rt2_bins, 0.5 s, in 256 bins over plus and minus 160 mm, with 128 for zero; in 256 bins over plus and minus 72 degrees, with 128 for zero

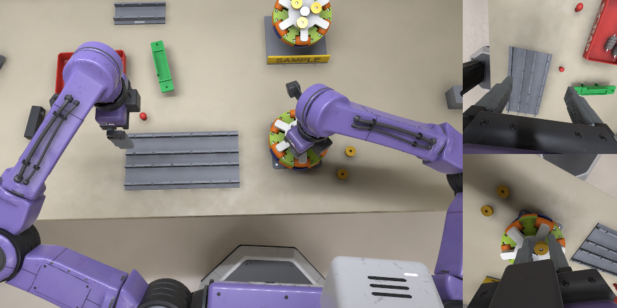R 424 -15 96, 0 0 -100, -62 79 0, 32. L 437 362 177, 0 0 -100, 100 8 0, 94. Base. Camera 142 132 963, 29 1 -96, 5 -100 0

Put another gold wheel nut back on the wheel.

0 127 130 127 128 128 87 199 128 128 128 128 128 128 0 128 128 128
